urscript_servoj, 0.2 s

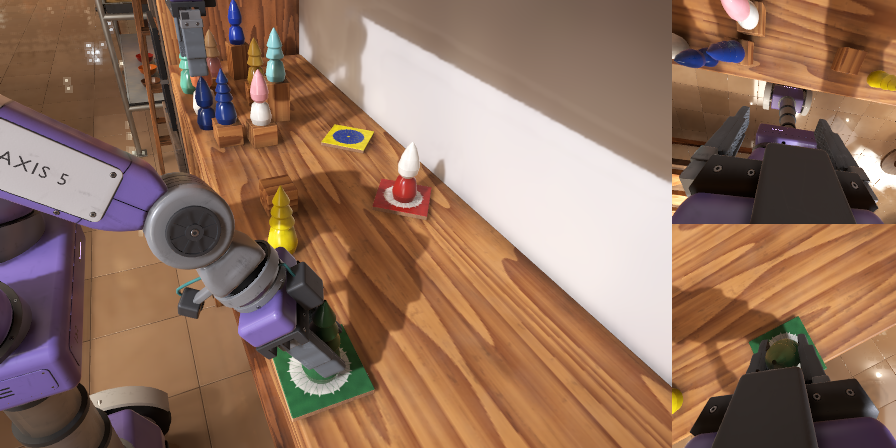R joints 14 5 -7 118 -45 20 31, 462 -389 52, 54 -19 -82, -33 -94 0, 39. L joints -26 17 0 78 -18 93 26, 417 104 226, 0 0 -100, 0 -100 0, 94. Torso joints 373. Camera 337 -653 460, 34 71 -62, 92 -40 5
servoj([0.2361, 0.0874, -0.1239, 2.0540, -0.7848, 0.3426, 0.5382]) # right
rq_move(151) # right
servoj([-0.4510, 0.3004, -0.0049, 1.3629, -0.3138, 1.6308, 0.4515]) # left
rq_move(0) # left
set_torso([0.373])

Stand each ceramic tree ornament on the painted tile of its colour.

rq_move(102) # right
